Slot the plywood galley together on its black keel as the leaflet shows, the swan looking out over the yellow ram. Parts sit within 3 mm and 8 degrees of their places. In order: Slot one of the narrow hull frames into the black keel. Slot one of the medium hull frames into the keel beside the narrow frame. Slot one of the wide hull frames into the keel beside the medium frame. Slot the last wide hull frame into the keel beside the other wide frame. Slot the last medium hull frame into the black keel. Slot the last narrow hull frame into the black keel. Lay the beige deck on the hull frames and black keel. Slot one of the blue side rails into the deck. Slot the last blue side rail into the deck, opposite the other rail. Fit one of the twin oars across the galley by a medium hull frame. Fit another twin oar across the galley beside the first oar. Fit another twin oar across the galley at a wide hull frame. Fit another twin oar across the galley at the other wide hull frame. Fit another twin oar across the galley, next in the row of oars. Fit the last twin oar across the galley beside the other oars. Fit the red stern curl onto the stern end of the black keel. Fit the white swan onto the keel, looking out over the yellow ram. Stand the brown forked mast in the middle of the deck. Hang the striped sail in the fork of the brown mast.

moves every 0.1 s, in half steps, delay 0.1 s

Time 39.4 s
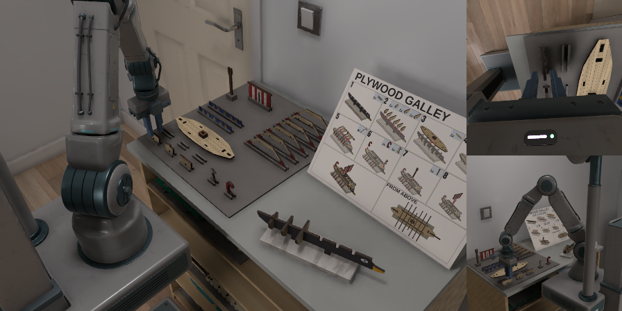C541 R432700512500600499576501565022e434572458

R500526500
R501526498
R501516498
R500506500
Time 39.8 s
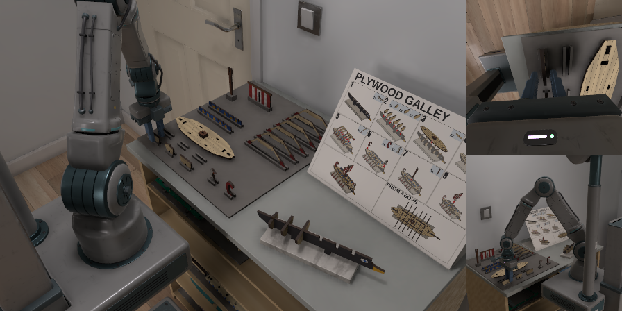C541 R432705511499600500576500565022e434574461

hold
R500500500500500500478
hold
hold
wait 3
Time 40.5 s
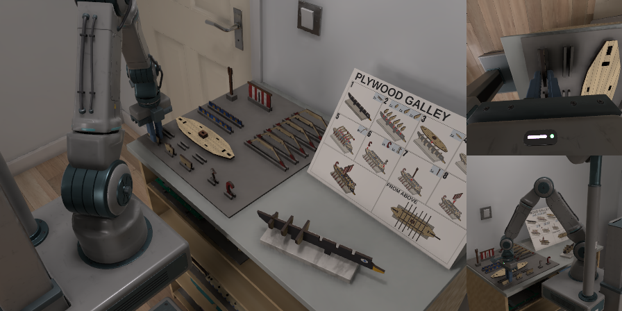C541 R432705512499600500576500565005e434574461

hold
hold
R500488500
R500478500
R500470500
